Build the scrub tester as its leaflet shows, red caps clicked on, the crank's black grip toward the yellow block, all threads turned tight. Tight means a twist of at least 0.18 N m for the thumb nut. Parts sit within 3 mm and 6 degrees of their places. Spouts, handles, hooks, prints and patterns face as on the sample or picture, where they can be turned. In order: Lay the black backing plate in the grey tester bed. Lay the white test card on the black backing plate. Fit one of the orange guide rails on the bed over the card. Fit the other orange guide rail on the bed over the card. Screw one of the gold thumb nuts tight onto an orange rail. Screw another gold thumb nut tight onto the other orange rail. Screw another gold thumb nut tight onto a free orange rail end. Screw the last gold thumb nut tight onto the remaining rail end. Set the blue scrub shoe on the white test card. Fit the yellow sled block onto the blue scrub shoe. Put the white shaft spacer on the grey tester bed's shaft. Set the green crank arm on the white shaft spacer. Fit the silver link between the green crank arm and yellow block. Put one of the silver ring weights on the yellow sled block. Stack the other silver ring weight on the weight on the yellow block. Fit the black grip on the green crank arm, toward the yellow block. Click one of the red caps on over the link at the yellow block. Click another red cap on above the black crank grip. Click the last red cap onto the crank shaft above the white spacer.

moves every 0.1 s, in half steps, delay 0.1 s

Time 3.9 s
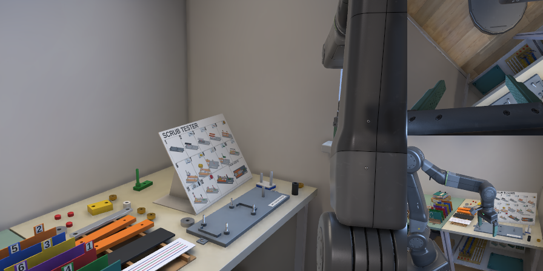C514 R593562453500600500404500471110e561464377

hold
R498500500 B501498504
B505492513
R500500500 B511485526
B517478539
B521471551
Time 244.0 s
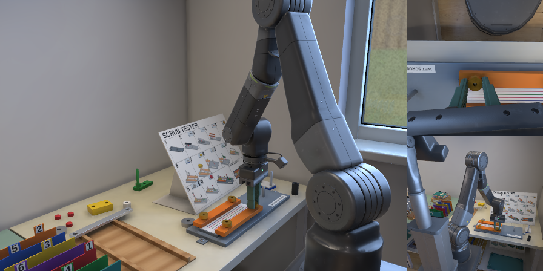C514 R538616502500600500439500421026e545476458

R501498496500610500500
R501498496500610500500
R501498496500610500500
R500498497500610500500
R499498496500610500500
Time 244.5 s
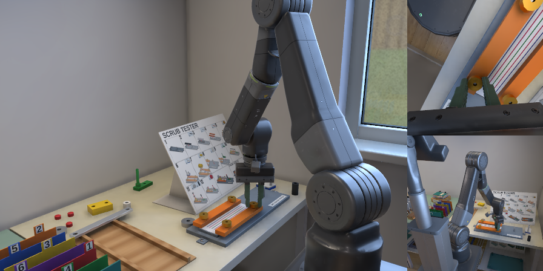C514 R538616502500600500401500512026e545476458

R499498496500610500500
R499498496500612500500
R499498496500612500500
R499498496500610500500
R499498496499610501500
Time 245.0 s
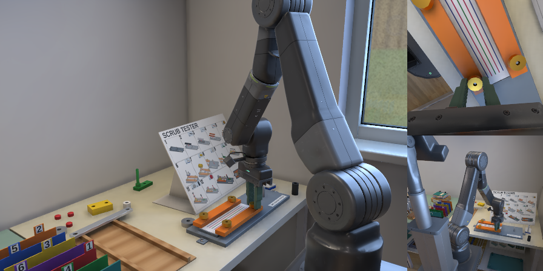C514 R538616502500600500461500592026e545476458

R499498496499610501500
R499498496500610500500
R497498497500610500500
R499498499499602501500
R499498499500564500500
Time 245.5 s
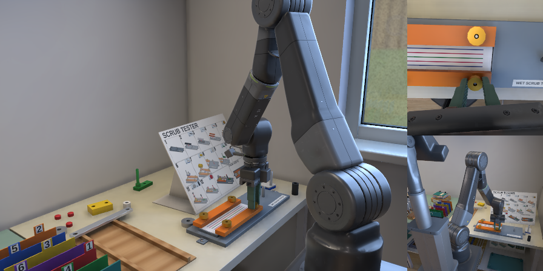C514 R538616501500600500559500581026e545476458

hold
R499498499500504500500
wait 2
R499498499500500500510
R499498499500500500506
hold
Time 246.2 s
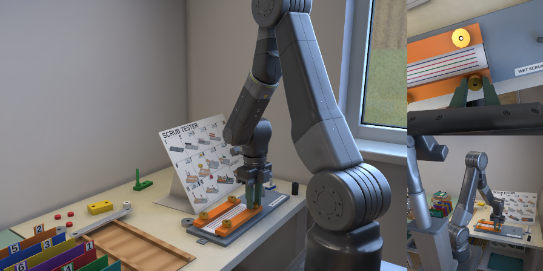C514 R538616501500600500574500568026e545476459

hold
hold
hold
R500500497500490500500
R500500497500452500500
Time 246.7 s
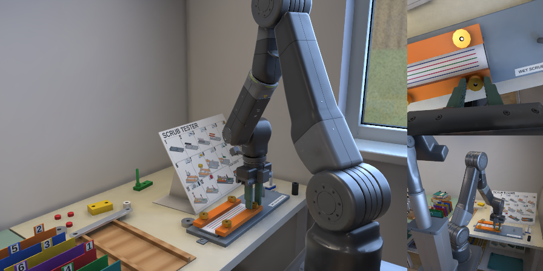C514 R538616501500600500573500568032e545476458

R501500499500412500500
R501498499500394500500
R501498499500390500500
R500498497500390500500
R501500499500390500500
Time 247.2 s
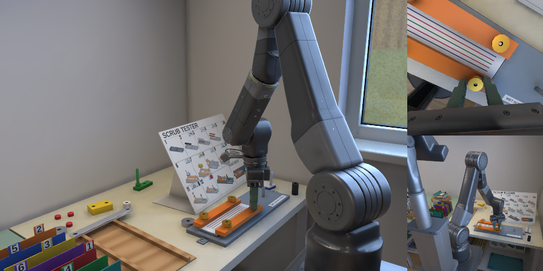C514 R538616501500600500496500600032e545476458

R500500500500390500500
R500498500500390500500
R500498497500390500500
R500498497500390500500
R500500497500390500500
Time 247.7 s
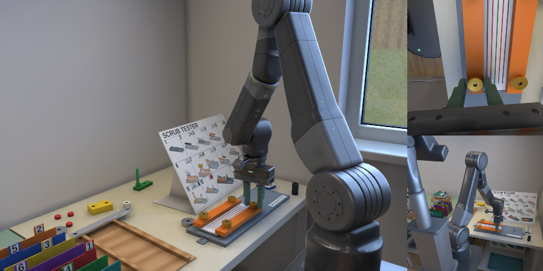C514 R538616501500600500412500547032e545476458

R500500500500390500500
R501500499500390500500
R501498499500390500500
R501498499500390500500
R500498500500390500500
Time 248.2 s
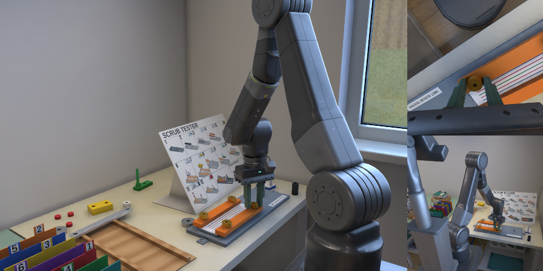C514 R538616501500600500415500447032e545476459

R500500497500390500500
R500500497501390499500
R500498497501390499500
R501498499500390500500
R501500499500390500500
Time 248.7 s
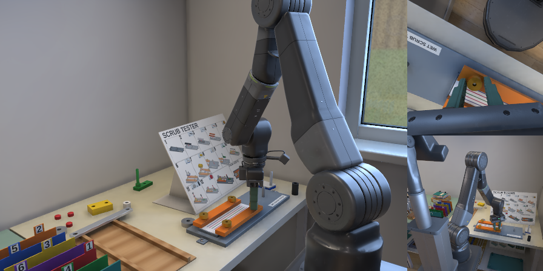C514 R538616501500600500502500400032e545476458

R500500500500390500500
R499498499500390500500
R500498497500390500500
R500498497500390500500
R501500499501390501500
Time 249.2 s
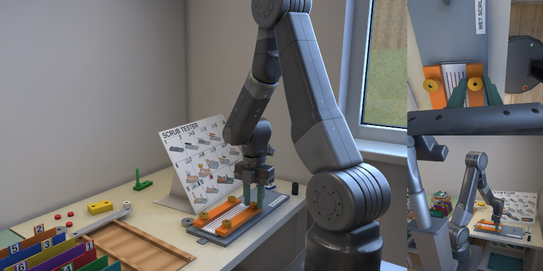C514 R538616501500600500588500452032e545476459

R501500499501388501500
R501498499500396500500
R500498500500436500500
R500500500500478500500
R500500497
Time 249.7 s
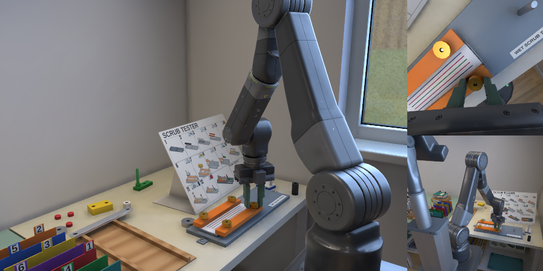C514 R538616502500600500595500530032e545476459

R500498497500500500490
hold
hold
hold
hold
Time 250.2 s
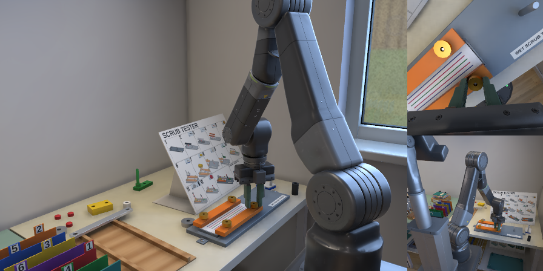C514 R538616501500600500595500530025e545476459

R499500499500500500495
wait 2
R499500499500546500504
R499500499500592500500
R499500499500610500500
R500500500500612500500
